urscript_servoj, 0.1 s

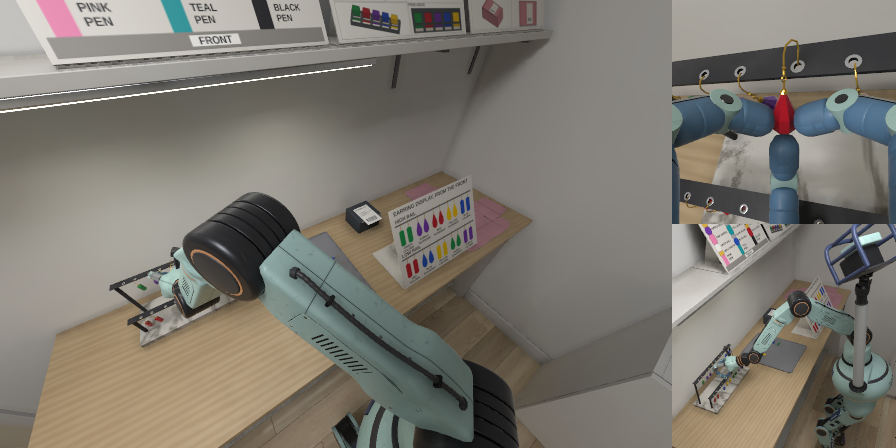R joints -34 46 95 22 -31 127, 630 390 149, 82 35 -46, -12 -68 -73, 12, tips 0 -15 132, 13 8 132, -11 6 131. Torso joints 284. Base. Camera 42 167 739, 61 -38 -70, -53 -85 0
servoj([-0.5884, 0.8009, 1.6505, 0.3774, -0.5474, 2.2193])
rq_move(233)
set_thumb([0.000, -0.015, 0.132])
set_index([0.013, 0.008, 0.132])
set_middle([-0.011, 0.006, 0.131])
set_torso([0.284])
set_base([0.000, 0.000, 0.0000])

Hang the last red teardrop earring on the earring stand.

servoj([-0.5897, 0.8047, 1.6507, 0.3775, -0.5512, 2.2206])
rq_move(238)
set_thumb([0.000, -0.014, 0.131])
set_index([0.012, 0.005, 0.131])
